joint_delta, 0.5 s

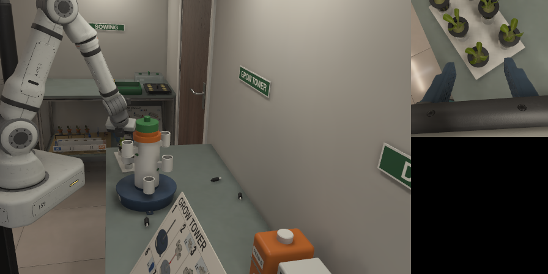R joints -60 18 139 99 22 44, 208 414 954, -11 54 -83, 98 19 0, 61. Torso joints 527. Base. Camera 899 -809 1509, -26 90 -36, 95 30 6

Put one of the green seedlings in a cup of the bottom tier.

R486523497552495449500
